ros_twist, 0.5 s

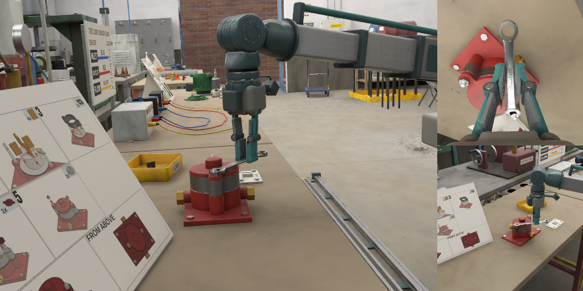R 724 335 98, 0 0 -100, -74 67 0, 12. Base. Camera 829 1253 302, -5 -98 -20, -100 7 -5

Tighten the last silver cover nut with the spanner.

twist: {linear: {x: 0.006, y: 0.011, z: -0.001}, angular: {x: 0.00, y: 0.00, z: 0.00}}
gripper: {position: 0.000}
cmd_vel: {linear: {x: 0.000, y: 0.000}, angular: {z: 0.000}}
